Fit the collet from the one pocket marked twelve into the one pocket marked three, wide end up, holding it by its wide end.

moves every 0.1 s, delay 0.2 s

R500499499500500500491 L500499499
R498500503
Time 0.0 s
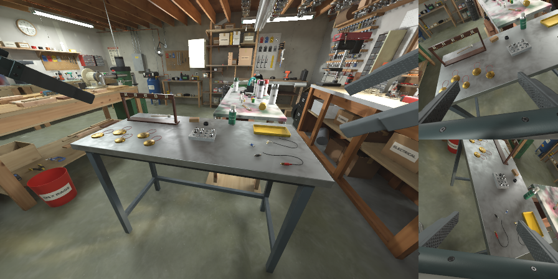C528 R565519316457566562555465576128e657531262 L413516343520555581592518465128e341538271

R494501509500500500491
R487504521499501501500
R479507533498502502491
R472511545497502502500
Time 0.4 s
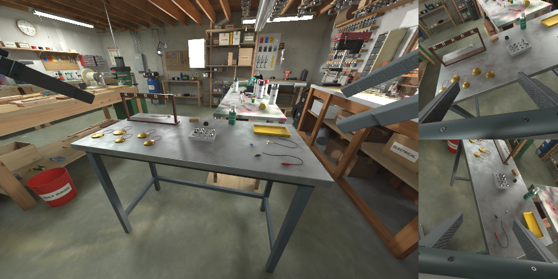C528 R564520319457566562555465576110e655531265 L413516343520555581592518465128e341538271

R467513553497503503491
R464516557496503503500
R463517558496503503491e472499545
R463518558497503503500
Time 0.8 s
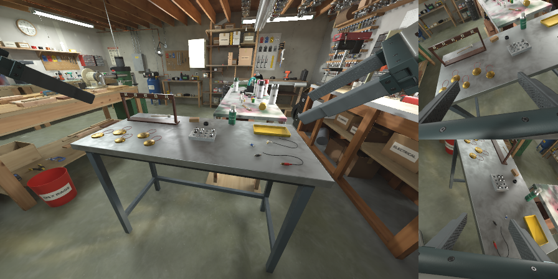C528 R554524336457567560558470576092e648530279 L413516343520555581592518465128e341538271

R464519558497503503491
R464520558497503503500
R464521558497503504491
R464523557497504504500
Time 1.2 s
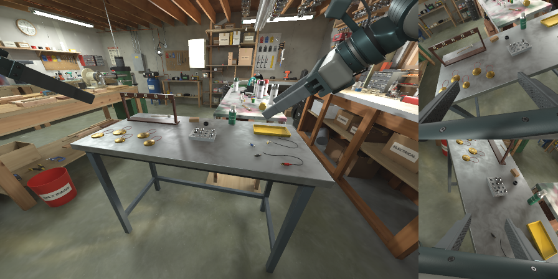C528 R542531356456569558562476575074e638530293 L413516343520555581592518465128e341538270

R465525557497504504491
R466526556497504503500
R466528556497503503491
R466530555497503503500e463514531
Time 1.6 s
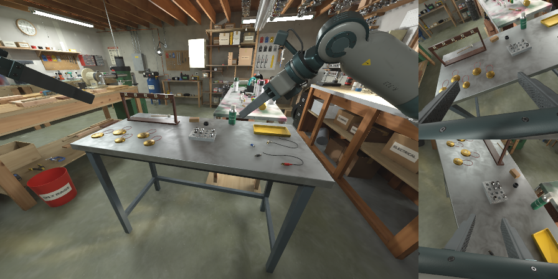C528 R530539375456570556565482574056e626534306 L413516343520555581592518465128e341538270

R467532555497503504491
R469533553497504503500
R470534550497504504500
R472535546497504503500
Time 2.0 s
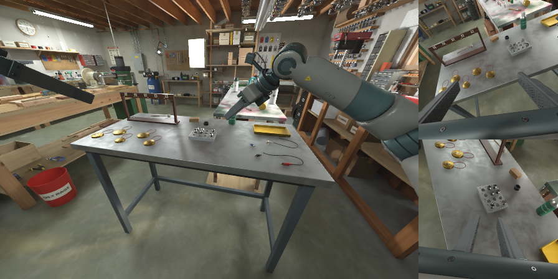C528 R518550394455571554568488572038e614539317 L413516343520555581592518465128e341538270

R475536542497503504500
R478535537497503503500
R482534532497503503500
R485530526497503503500
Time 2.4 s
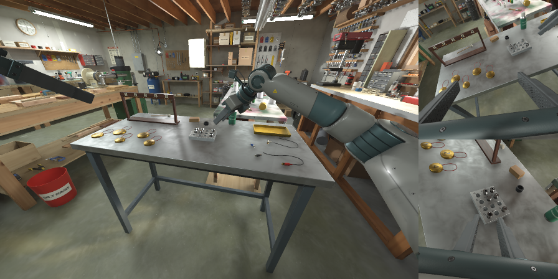C528 R509562408454572552571494570038e602545324 L413516343520555581592518465128e341538270

R488526520498503503500
R492520514498502502500
R495514509499502502500
R498507505
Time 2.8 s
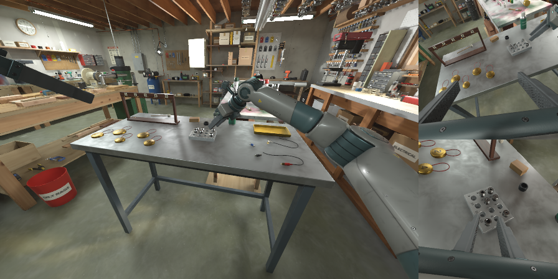C528 R505572416454573551573499568038e595550327 L413516343520555581592518465128e341538270

R499503501
hold
R501499499500500500500
R501499499
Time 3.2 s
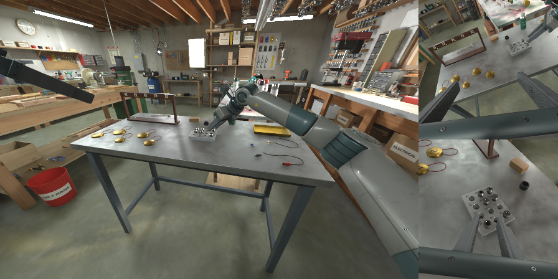C528 R504574418454573551574500567038e594551328 L413516343520555581592518465128e341538270

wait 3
R501498498
R502498498
R502498498
hold
hold
R500499499
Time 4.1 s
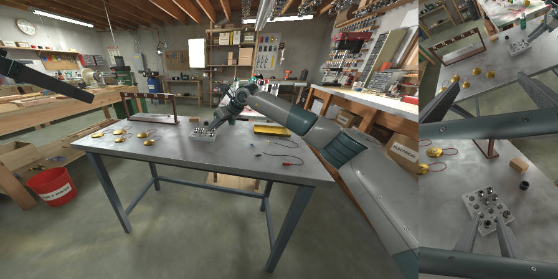C528 R504574417454573551574500567038e594551328 L413516343520555581592518465128e341538270

R498502501
R496506504
R495511506
R495515507
R496516505
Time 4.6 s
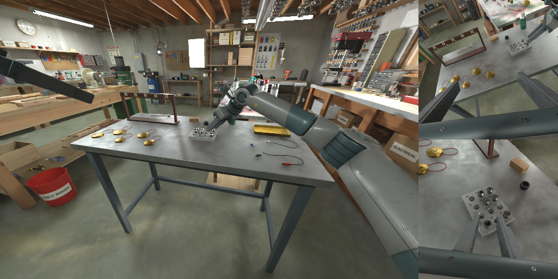C528 R503575418454573551574500568038e592552328 L413516343520555581592518465128e341538270

R498516503
R499513501
R500509500
R501504499
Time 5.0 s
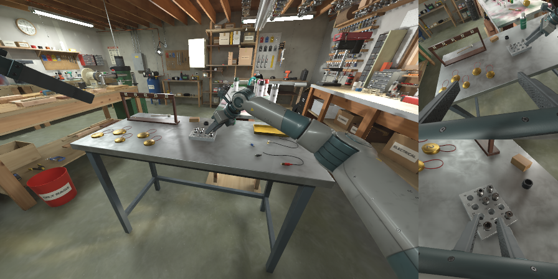C528 R502581420454573551574500568038e591555329 L413516343520555581592518465128e341538270

R501501499
hold
R501499499500500500462
hold
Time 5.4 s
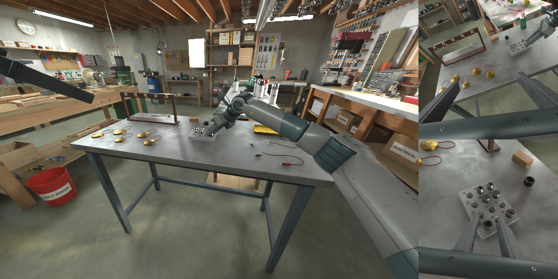C528 R502583420454573551574500568038e591556329 L413516343520555581592518465128e341538270

hold
hold
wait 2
R500494499
R500489499
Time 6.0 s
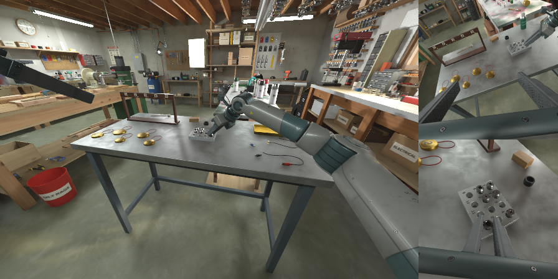C528 R502583420454573551574500568020e591556329 L413516343520555581592518465128e341538270

R500481500
R500476503
R497476512
R495479521
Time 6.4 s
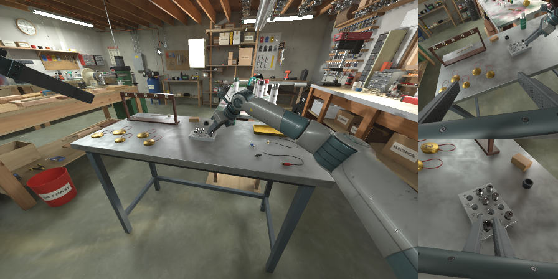C528 R501578421454573551574500568020e590553329 L413516343520555581592518465128e341538270

R492487529
R491495533
R492503531
R494507526
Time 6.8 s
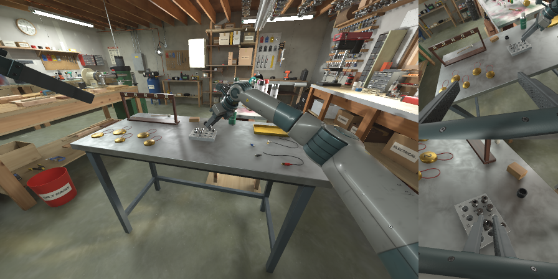C528 R499573430454573550573500568020e579549331 L413516343520555581592518465128e341538270

R496509518
R498509510
R500506504
R501503500
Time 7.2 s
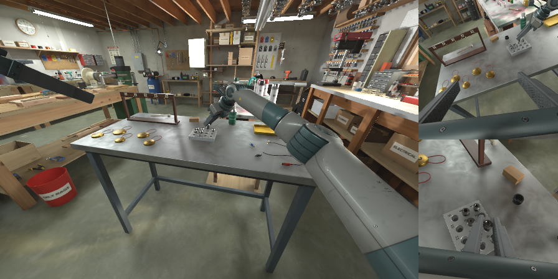C528 R497576437454573550574500568020e571550332 L413516343520555581592518465128e341537270

hold
hold
hold
R501500499
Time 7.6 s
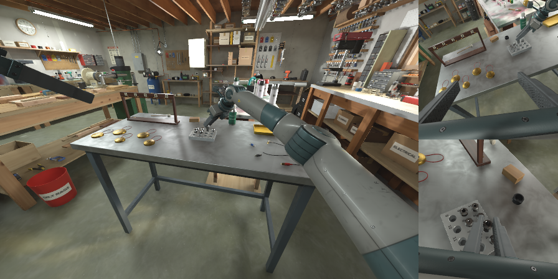C528 R497577437454573551574500568020e571550332 L413516343520555581592518465128e341537270

R501502499
R501504499
R501506499
R501506499
R501507499
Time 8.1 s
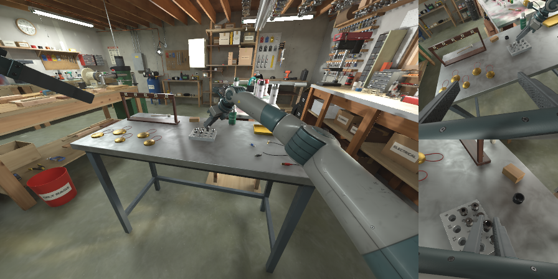C528 R497579438454573551574500568020e571551333 L413516343520555581592518465128e341538270

R501506499
R501506498
R501506498
R501505498
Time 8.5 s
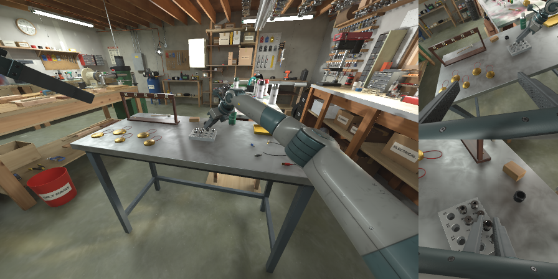C528 R497581438454573551574500568020e571553333 L413516343520555581592518465128e341538270

R501504499
hold
R501501499
hold
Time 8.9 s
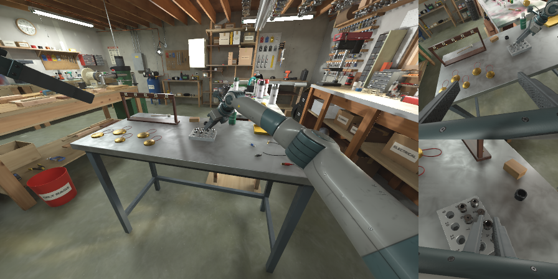C528 R497583438454573551574500568020e572554333 L413516342520555581592518465128e341538270

hold
R501501499500500500512
hold
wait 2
R500494498
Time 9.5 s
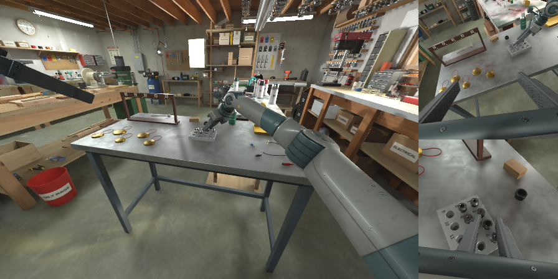C528 R497584438454573551574500568032e572554333 L413516343520555581592518465128e341538270

R501487498
R502476497
R505463494
R509453489500500500540
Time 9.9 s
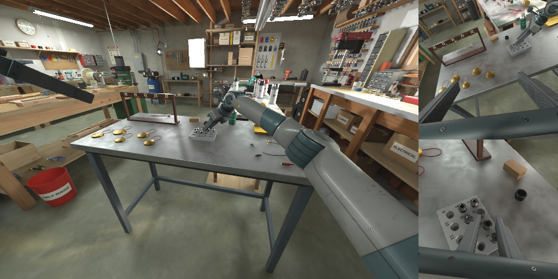C528 R497582438454573551574500568032e571552333 L413516343520555581592518465128e341538270

R516450482500500500540
R520455477500500500540
R521465477500500500540
R517476482500500500540
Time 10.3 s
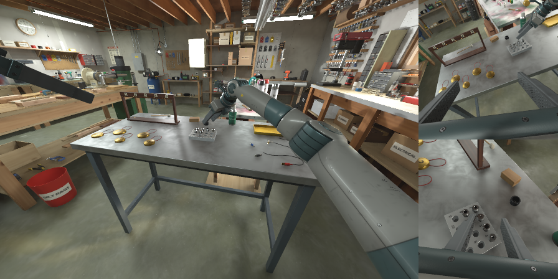C528 R500567434454573551574500568079e576544331 L413516343520555581592518465128e341538270

R510487489500500500520
hold
hold
hold
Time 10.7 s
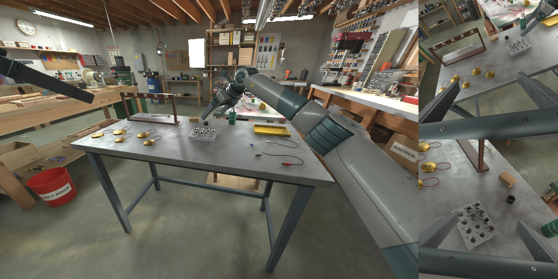C528 R505560429454573551574499567128e582542330 L413516343520555581592518465128e341538270

hold
hold
hold
hold
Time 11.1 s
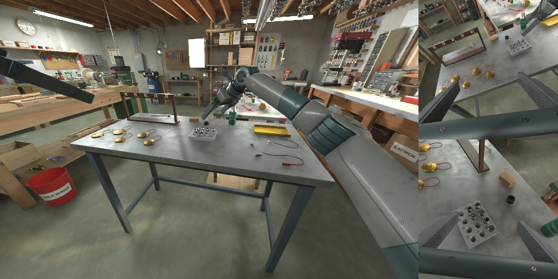C528 R505560429454573551574500567128e582541329 L413516343520555581592518465128e341538270

hold
hold
hold
hold
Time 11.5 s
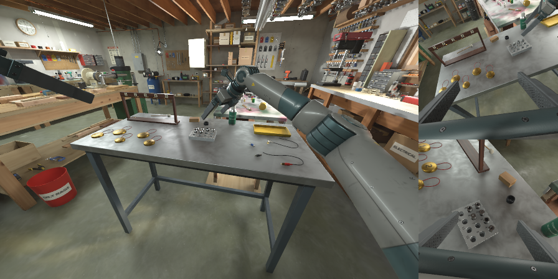C528 R505560429454573551574500567128e582542329 L413516343520555581592518465128e341538270

done
